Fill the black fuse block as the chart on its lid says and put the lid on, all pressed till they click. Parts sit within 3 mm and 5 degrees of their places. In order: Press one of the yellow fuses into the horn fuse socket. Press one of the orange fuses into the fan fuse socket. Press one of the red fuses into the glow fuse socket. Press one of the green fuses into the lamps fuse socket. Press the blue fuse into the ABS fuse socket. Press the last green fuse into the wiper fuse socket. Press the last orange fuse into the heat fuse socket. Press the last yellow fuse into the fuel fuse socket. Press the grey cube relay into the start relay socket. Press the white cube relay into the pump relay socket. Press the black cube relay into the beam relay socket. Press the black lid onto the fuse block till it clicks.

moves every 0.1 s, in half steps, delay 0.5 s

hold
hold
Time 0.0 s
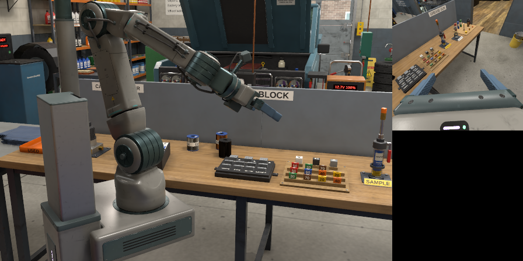C516 R550565526575555535540504408110e435504548

Re508500513
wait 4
B505500500
B516500500
B527500500
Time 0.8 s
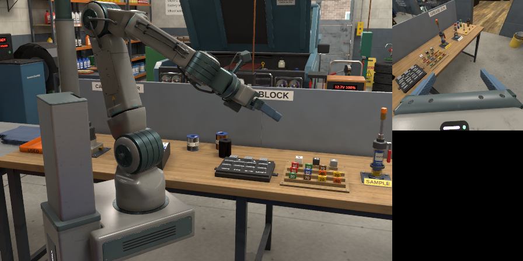C516 R550565526575555535540504408110e436504550

B528500500
B517500500
hold
hold
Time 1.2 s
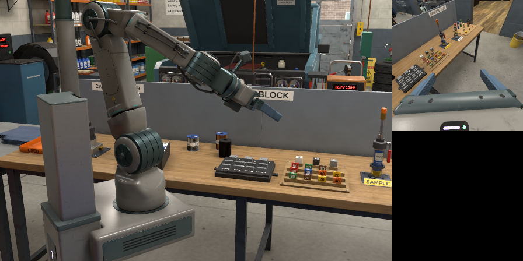C516 R550564526575555535540504409110e436504550

hold
hold
hold
hold
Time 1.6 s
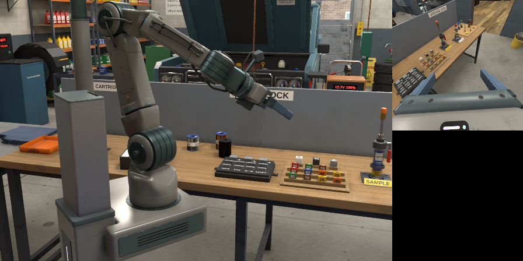C516 R559565532575556535540504409110e444504556

R521508509496492507460
R544518520493482514460
R572532533490472519460
R587542546486466522467
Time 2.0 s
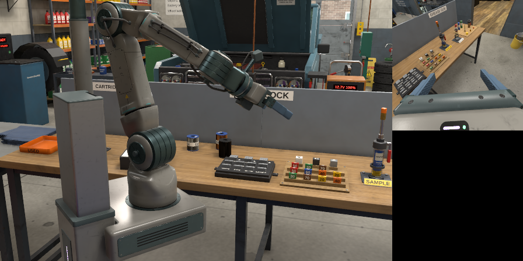C516 R558565532575555535540504409110e444504556

R595548560484464521500
R595550567485464516500
R588552574487466513500
R583554581487468508500
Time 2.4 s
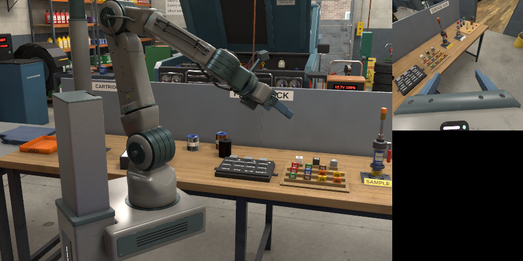C516 R562566534570560538545503411071e449502552

R579556588488470507500
R574556592491472506500
R567558594493474503500
R562558598494474501500e606544496
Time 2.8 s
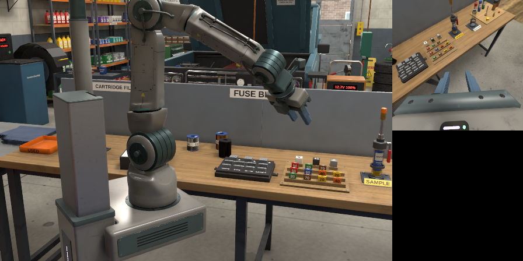C516 R581576545550573546566503425038e473498536

R554560603496476499500
R549562604498478499500
R543566605498480499500
R537570604498482499500
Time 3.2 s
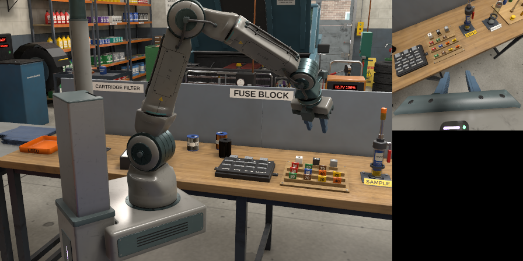C516 R598587563534580550581502441038e498503528

R531578599499484497500
R525584593502484497500
R517594576501488498500
R511600555501492498500
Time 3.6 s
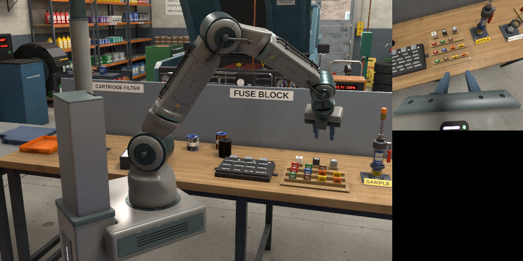C516 R609600585524582552590501456038e520514530

R505586529e543554504
R499566509e530540494
R499538497e516522494
R498520499e508510498
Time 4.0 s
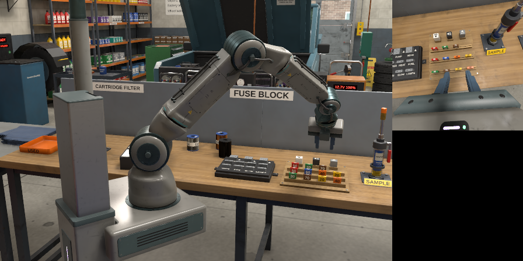C516 R616616606518582555595500468038e536527539

R500508500e503504499
Re500500500
hold
hold
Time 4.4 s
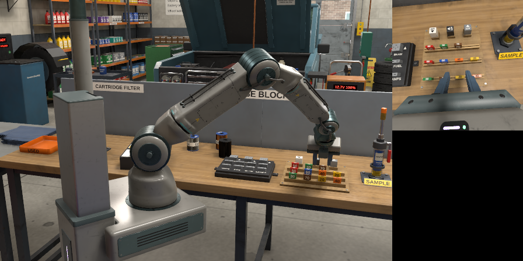C516 R618634613517581556596500471038e546538541

hold
R504512501
R511526502502502501500
R511532502
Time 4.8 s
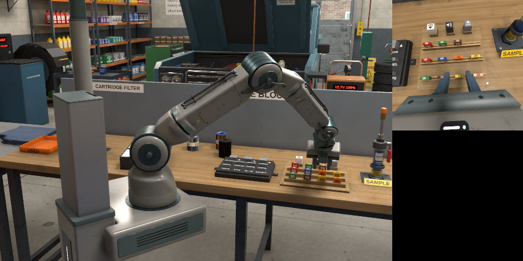C516 R618637613517581556596500471038e547540541

R504532501
R497530501
R497532501
R500522500
R501512498
